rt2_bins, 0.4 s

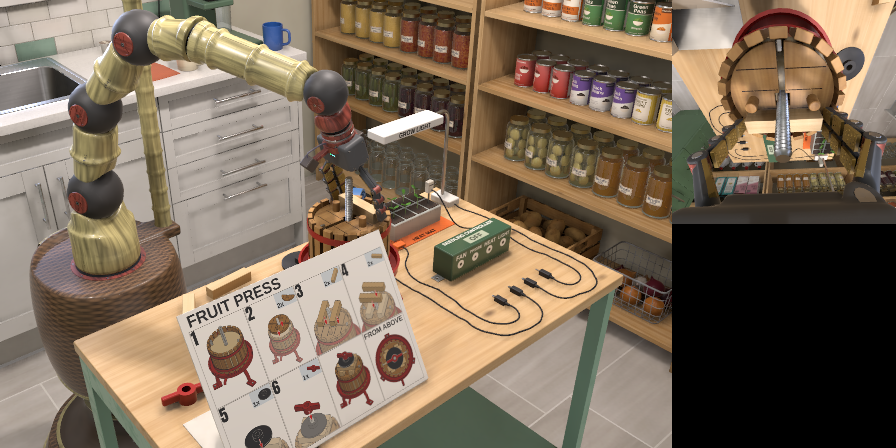R 598 330 235, 1 31 -95, -100 4 0, 118. Base. Camera 1558 -581 948, -65 57 -50, 66 75 -1

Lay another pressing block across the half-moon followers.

0 128 127 136 128 128 128 19 128 128 128
